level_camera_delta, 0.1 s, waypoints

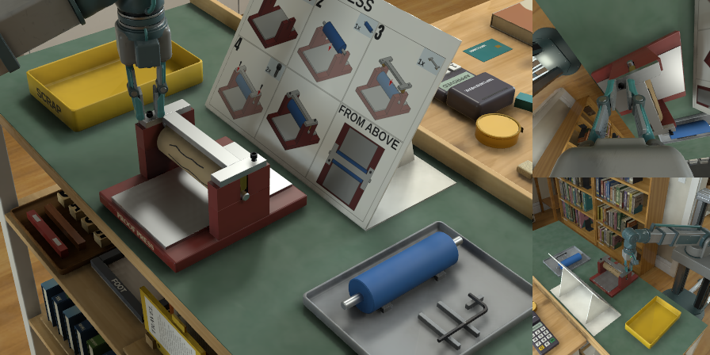R -169 689 1085, -1 100 0, 97 0 26, 16. Base. Camera 832, 0 60 80, 100 0 0

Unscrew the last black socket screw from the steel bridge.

R501500500500574500500 B499500500
